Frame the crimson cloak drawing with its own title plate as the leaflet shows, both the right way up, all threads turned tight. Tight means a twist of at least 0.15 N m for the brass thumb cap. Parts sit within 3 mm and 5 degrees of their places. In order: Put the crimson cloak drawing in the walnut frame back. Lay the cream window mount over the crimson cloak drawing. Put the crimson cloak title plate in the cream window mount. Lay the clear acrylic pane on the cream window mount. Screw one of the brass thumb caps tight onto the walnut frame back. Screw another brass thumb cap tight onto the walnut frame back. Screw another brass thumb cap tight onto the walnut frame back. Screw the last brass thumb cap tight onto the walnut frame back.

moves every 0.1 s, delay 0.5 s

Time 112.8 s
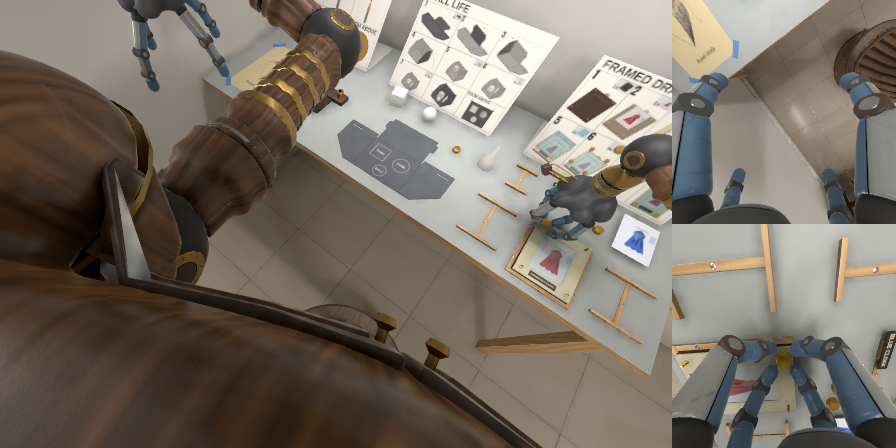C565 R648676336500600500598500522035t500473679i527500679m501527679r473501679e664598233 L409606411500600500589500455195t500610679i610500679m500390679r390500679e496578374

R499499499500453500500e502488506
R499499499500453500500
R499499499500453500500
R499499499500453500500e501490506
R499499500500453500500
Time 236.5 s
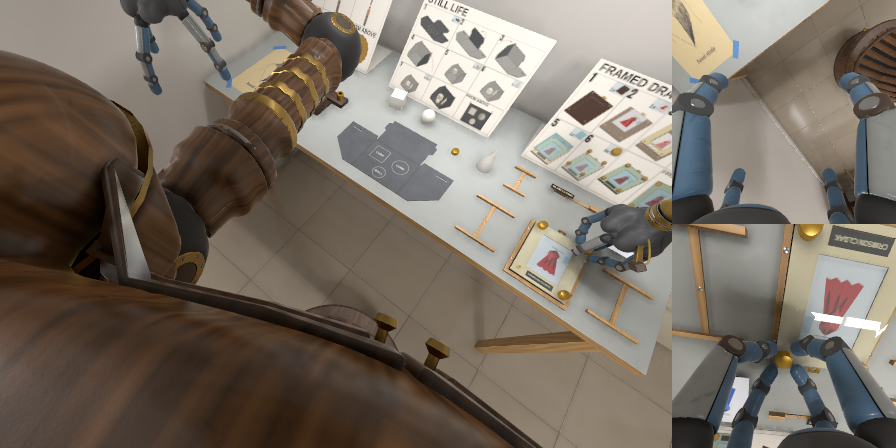C565 R671678317500600500456500590034t500473678i527500679m500527679r473500679e666594213 L409608411500600500589500455195t500610679i610500679m500390679r390500679e496579374

R499499500500453500500
R499499500500454500500e502490505
R499499499501454500500
R499499499500454500500
R499499499500454500500e502491506
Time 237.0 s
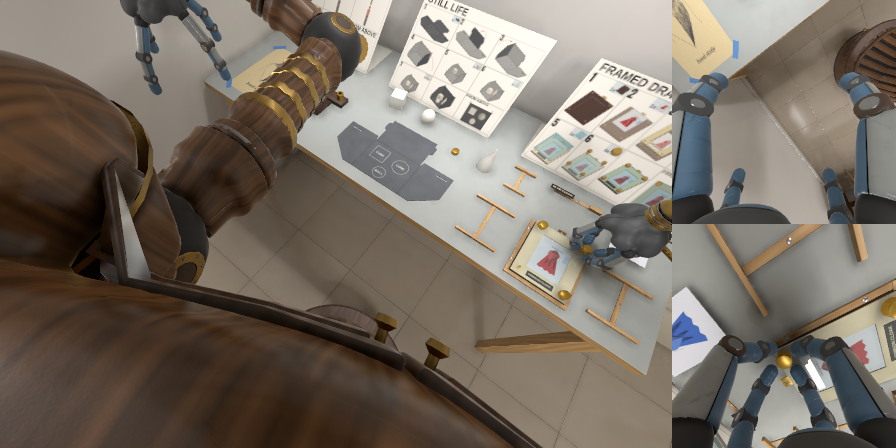C565 R671678317500600500401500513034t500473678i527500679m500527679r473500679e668587214 L409608411500600500589500455195t500610679i610500679m500390679r390500679e496579374

R499498500500453500500
R499498499500453500500
R499499499500460500500e501493505
R499499499500478500500
hold
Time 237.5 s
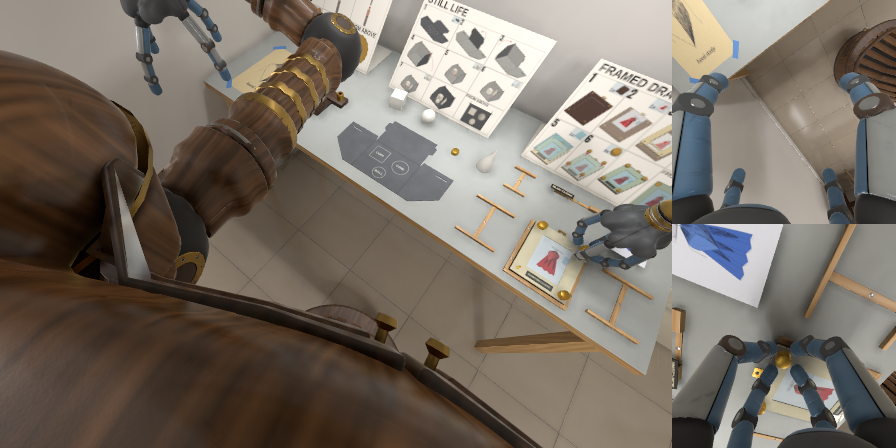C565 R671679317500600500428500431034t500473678i527500679m500527679r473500679e669581216 L409608411500600500589500455195t500610679i610500679m500390679r390500679e496579374

hold
Ri499500500m500499500r502500500
R499499500500502500500t500504500i495500500m500495500r506500500
R499499500500504500500
R499499499500507500500t500504501i495500500m500495500r506500500
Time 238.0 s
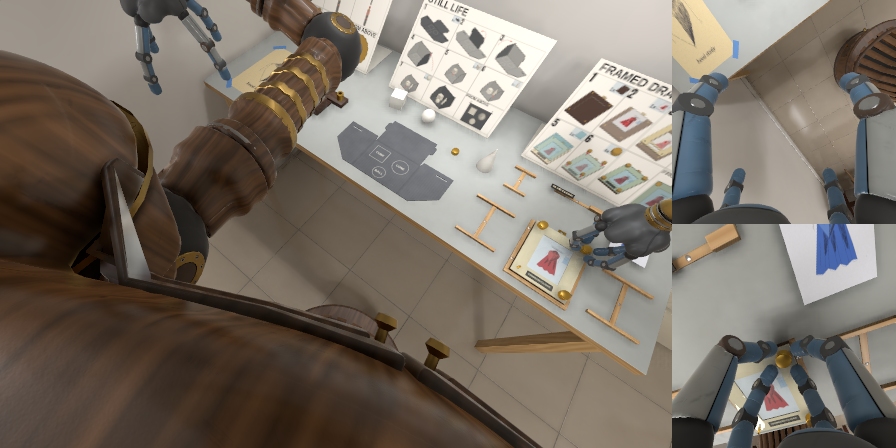C565 R671678317500600500476500403034t500473678i527500679m500527679r473500679e670578216 L409608411500600500589500455195t500610679i610500679m500390679r390500679e496579374

R499499499500522500500t500504501i495500500m500495500r506500500
R499499499500539500500t500505500i495500500m500495500r506500499
R500499499500546500500t500506500i497500500m500494500r501499499e499508502
R500500499500547500500t500503499i497501499m499498499r504499498
R499499499500547499500t500506496i492501495m499493495r510499495
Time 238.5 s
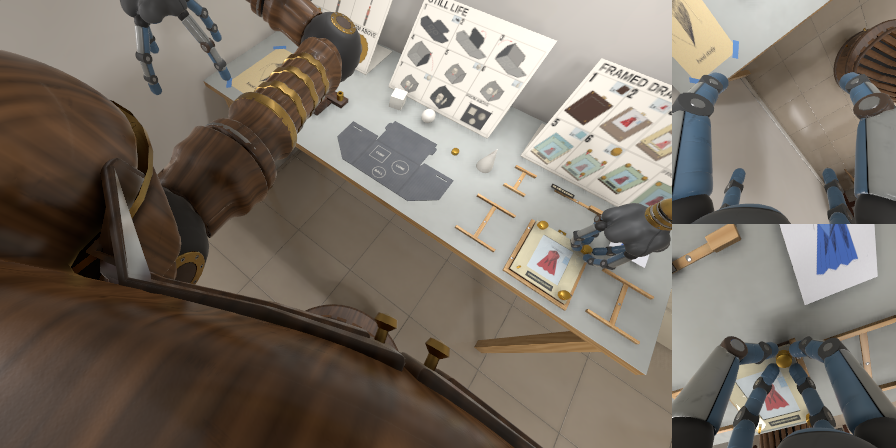C565 R671678317500600500471500404027t500477679i523500679m500523679r478500679e670579216 L409608411500600500589500455195t500610679i610500679m500390679r390500679e496579373

R499499499500547499500t500509494i486501492m500487492r516499492e498510501
R499499500500547500500t500511493i485500491m500484491r519499490
R499498499500548500500t500511494m500485492e498510502
R499498499500548500500r517498491
R499498499500547500500t500510495i486501493
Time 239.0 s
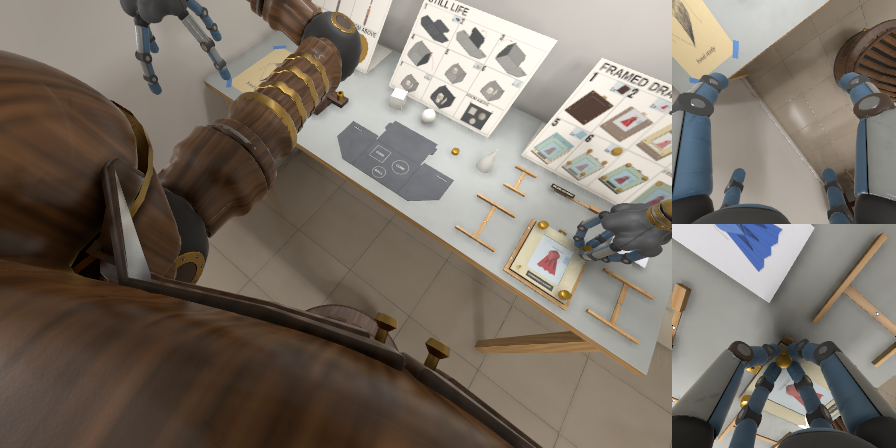C565 R672678317499600500413499450020t500480680i520499680m500519680r480501680e669583215 L409608411500600500589500455195t500610679i610500679m500390679r390500679e496579374

R499498499500547500500e498509503
R499498499500547500500
R499498499499547500500
R499498499499543500500
R499498499500531500500
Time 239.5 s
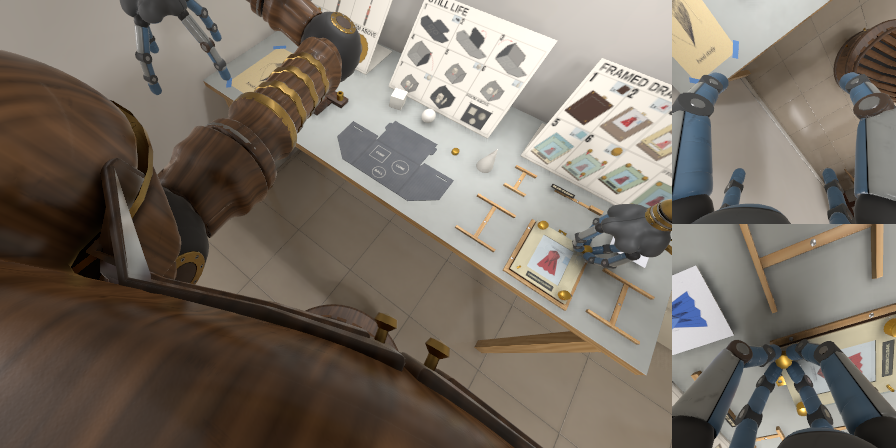C565 R671679317500600500408499538018t500481679i519499678m501518679r482502679e667590213 L409608411500600500589500455195t500610679i610500679m500390679r390500679e496579373

R499498499500520499500e499504503
R498499499500516499500
R499499499500500500500
hold
hold
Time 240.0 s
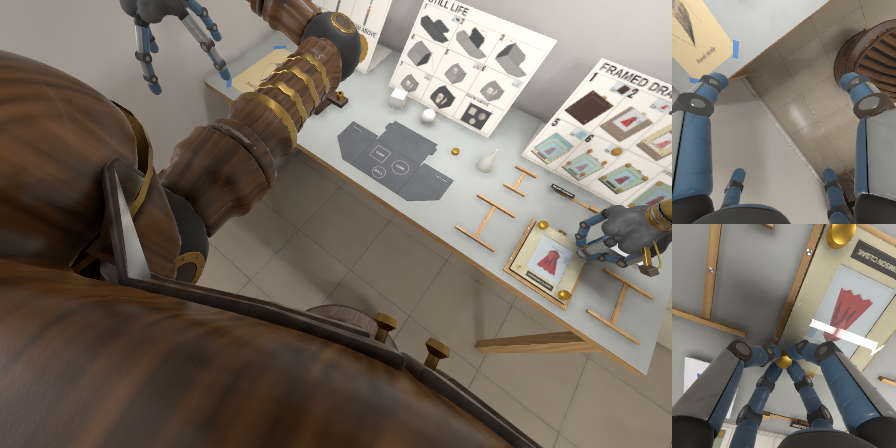C565 R671679317500600500467500595018t500481679i519500679m501519679r482502679e665596213 L409608411500600500589500455195t500610679i610500679m500390679r390500679e496579373

hold
hold
hold
R499497499500498500500t500507496i489500494m499488493r513498493
R498496499500494500500t500502499i496500498m500496498r504499498
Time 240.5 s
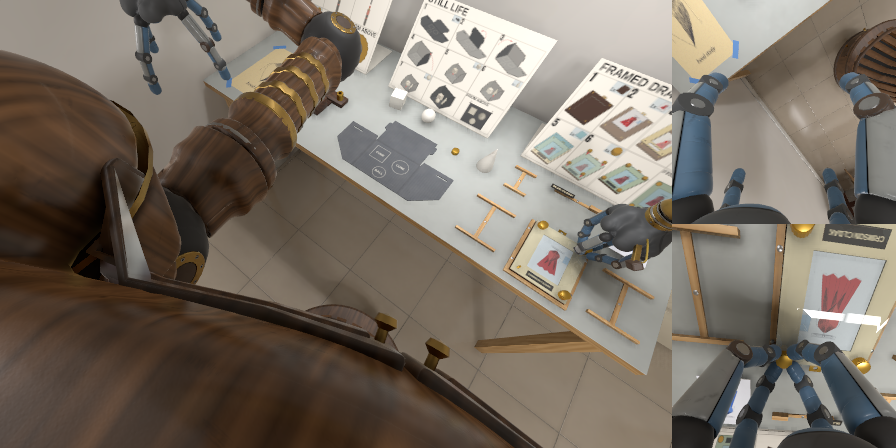C565 R672679317500600500478500598018t500481679i519500679m500519679r482501679e665596213 L409608411500600500589500455195t500610679i610500679m500390679r390500679e496579373

R498496499500478499500t500499500i501500500m500501500r499500500
R499497499500461499500t500499500i501500500r499500500e504487505
R499498499500453500500t500498500i502500500m501501500r499500500
R499498499500452500500i502500499m501502499r499501499
R498499499500453500500t500495500i505499499m501505499r494501499e503489506
R499499499500453500500t500495500i505499500m500506499r493500498
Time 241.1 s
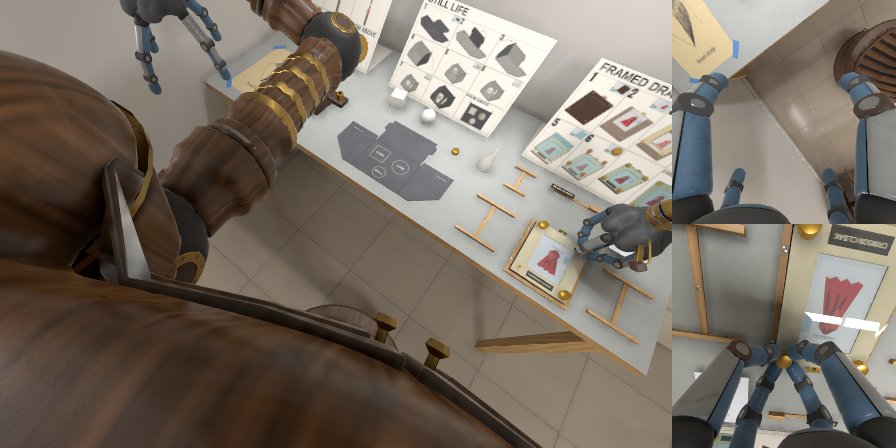C565 R671678317500600500463500593021t500480679i520501679m500520679r480501680e666595213 L409608411500600500589500455195t500610679i610500679m500390679r390500679e496579373

R499499500500453500500m500504500r495499499e503488506
R499499500500453500500r498499500
R499498500500453500500
R499499499500452500500e502490505
R499499499500452500500
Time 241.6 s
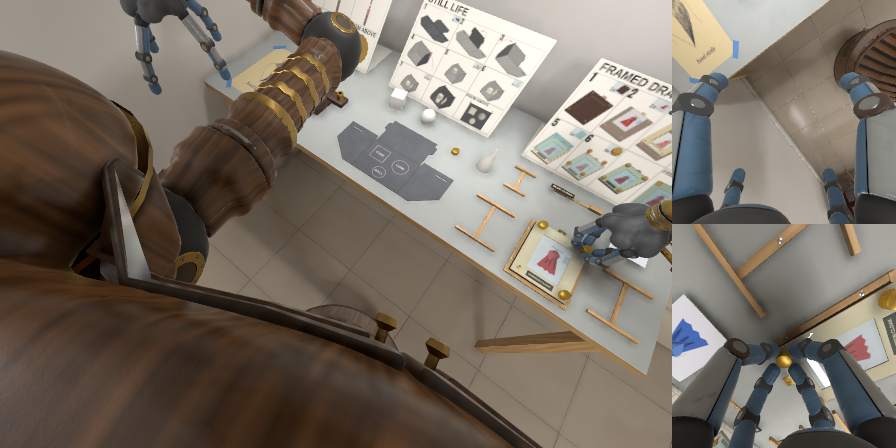C565 R671678317500600500404500528031t500475679i525500678m500525678r475501679e668588214 L409608411500600500589500455195t500610679i610500679m500390679r390500679e496579374

R499498500501453500500
R499499499500453500500r501500500e501493504
R499499499500453500500
R499499500500461500500e501494505
R499499499500479500500
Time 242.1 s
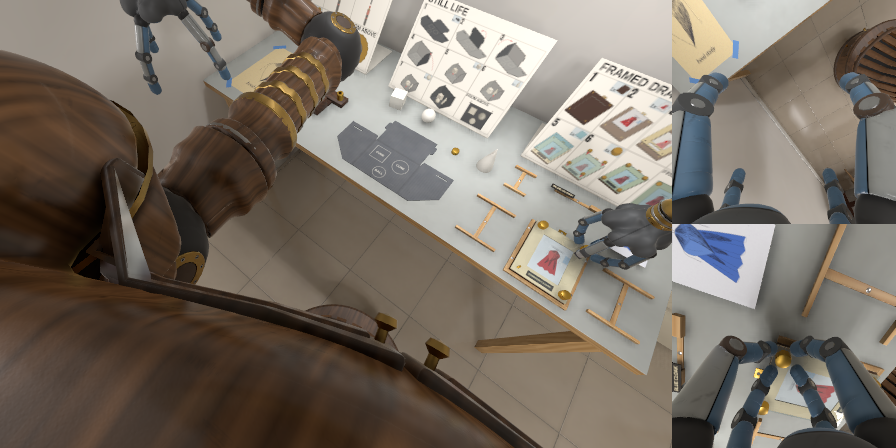C565 R671678317500600500419500441034t500473679i526500679m500527678r472500679e669582215 L409608411500600500589500455195t500610679i610500679m500390679r390500679e496579374

hold
hold
Rt500502500i498500500r501500500
R499500500501502500500t500506500i495500500m500496501r505500500
R499500500501504500500
